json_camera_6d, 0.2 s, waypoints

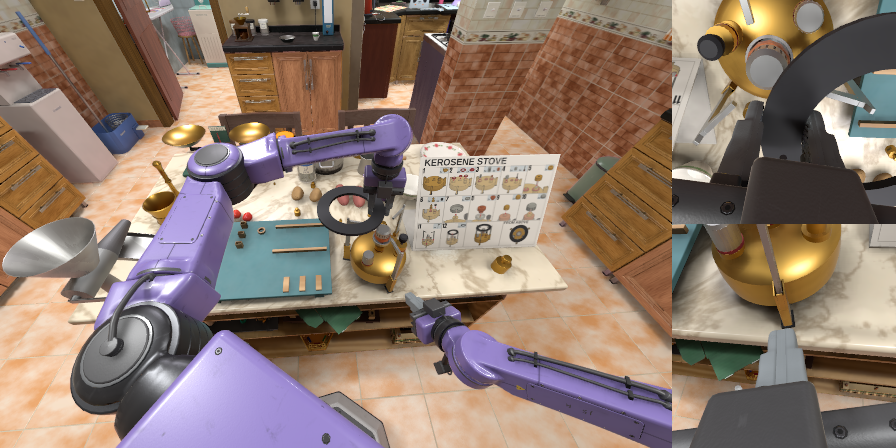R 192 194 623, -27 -21 94, 95 -24 21, 0. L 115 -41 653, 0 66 75, -100 -7 7, 34. Base. Head 31 49. Camera 700, 0 -66 -75
{"right": {"position": [0.192, 0.194, 0.623], "rotation": [-0.186, -0.947, -0.261, 0.946, -0.245, 0.215], "gripper": 0.000}, "left": {"position": [0.115, -0.041, 0.653], "rotation": [-0.098, 0.747, -0.657, -0.995, -0.071, 0.068], "gripper": 0.034}, "base": [0.000, 0.000, 0.000], "head": [0.541, 0.855]}

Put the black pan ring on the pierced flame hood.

{"right": {"position": [0.192, 0.194, 0.622], "rotation": [-0.186, -0.947, -0.262, 0.945, -0.245, 0.215], "gripper": 0.000}, "left": {"position": [0.182, -0.024, 0.637], "rotation": [-0.100, 0.750, -0.654, -0.995, -0.076, 0.064], "gripper": 0.022}, "base": [0.000, 0.000, 0.000], "head": [0.539, 0.855]}
